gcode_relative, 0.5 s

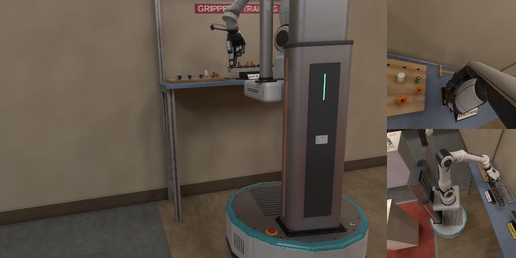R 543 162 954, 1 0 -100, 92 -38 1, 14, tips 22 48 177, 34 84 178, 9 82 177, -14 61 79, -31 60 72. Base. Camera -1203 552 934, 97 -7 -21, -9 -100 -5

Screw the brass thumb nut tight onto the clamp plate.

G91 G1 X0.0 Y0.0 Z0.0 A0.0 B0.0 C0.0 S30.5
M100 (thumb) -1.0 -16.2 1.4
M100 (index) 0.8 13.9 0.6
M100 (middle) -0.1 13.8 1.3
M100 (ring) 1.5 -3.0 3.6
M100 (little) -0.9 -1.9 2.3
